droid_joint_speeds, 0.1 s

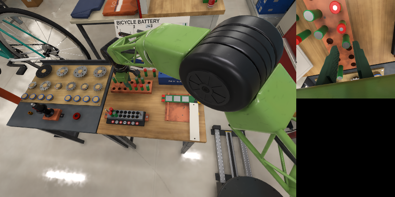R joints -3 53 69 0 58 -37, 1052 49 80, 0 0 -100, -64 77 0, 30. Torso joints 560. Camera 595 225 727, 41 -25 -88, -69 -71 -12

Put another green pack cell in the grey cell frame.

[0.00, 0.01, 0.00, 0.00, -0.02, 0.00, 0.70, -0.001]
